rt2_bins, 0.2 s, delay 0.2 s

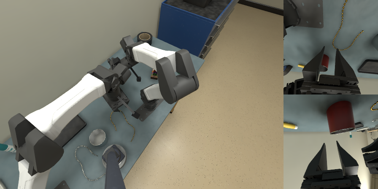R 281 -237 942, 46 74 -49, -85 52 0, 34. L 133 -170 910, 16 -9 -98, 14 99 -7, 36. Camera -114 -49 1479, 35 -37 -86, -73 -69 0

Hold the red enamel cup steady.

0 128 129 118 129 130 127 139 128 131 114 131 127 126 133
